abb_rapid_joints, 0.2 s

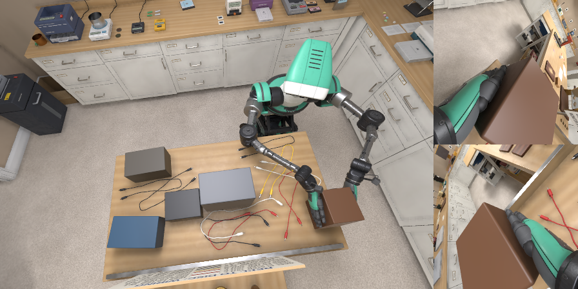R joints 119 27 -83 68 83 -48 121, 786 -6 155, 34 90 -28, 71 -44 -55, 30, tips 56 104 74, 26 144 96, 4 155 101, -18 145 97, -40 122 86. L joints 119 28 -85 71 80 -47 128, 783 6 149, 38 -88 -27, -68 -47 56, 30, tips 57 -103 75, 26 -143 98, 4 -153 102, -18 -144 98, -40 -122 87. Torso joints 100. Base. Camera 848 -499 1110, -43 0 -90, 10 99 -5
T_ROB_R: MoveAbsJ [118.6,26.8,-83.1,68.0,82.6,-47.6,121.2], vmax, fine, tool0;
T_ROB_R: g_MoveTo 30.3;
T_ROB_R: Set_thumb [55.8,104.2,73.9];
T_ROB_R: Set_index [26.1,144.5,95.8];
T_ROB_R: Set_middle [3.9,154.6,101.0];
T_ROB_R: Set_ring [-17.7,145.2,97.0];
T_ROB_R: Set_little [-40.1,122.3,85.8];
T_ROB_L: MoveAbsJ [119.1,27.7,-84.9,70.9,80.0,-47.1,127.7], vmax, fine, tool0;
T_ROB_L: g_MoveTo 30.3;
T_ROB_L: Set_thumb [57.0,-102.6,74.8];
T_ROB_L: Set_index [25.6,-143.0,97.8];
T_ROB_L: Set_middle [4.4,-152.8,102.4];
T_ROB_L: Set_ring [-18.4,-144.3,97.9];
T_ROB_L: Set_little [-40.2,-121.8,86.6];
Set_torso [100.1];
Set_base [0.0,0.0,0.0];

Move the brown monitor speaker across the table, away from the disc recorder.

T_ROB_R: MoveAbsJ [118.2,23.6,-82.2,64.6,84.0,-46.2,118.1], vmax, fine, tool0;
T_ROB_R: g_MoveTo 27.6;
T_ROB_R: Set_thumb [62.8,100.2,74.9];
T_ROB_R: Set_index [26.3,139.7,101.2];
T_ROB_R: Set_middle [7.0,145.1,110.5];
T_ROB_R: Set_ring [-15.4,134.3,107.8];
T_ROB_R: Set_little [-39.0,117.8,90.5];
T_ROB_L: MoveAbsJ [118.9,24.3,-84.2,66.7,82.1,-45.8,123.5], vmax, fine, tool0;
T_ROB_L: g_MoveTo 26.6;
T_ROB_L: Set_thumb [61.3,-100.5,75.8];
T_ROB_L: Set_index [28.6,-140.5,99.3];
T_ROB_L: Set_middle [4.5,-146.8,108.4];
T_ROB_L: Set_ring [-17.4,-138.9,103.6];
T_ROB_L: Set_little [-39.1,-119.8,88.1];
Set_base [-0.1,0.0,0.0];
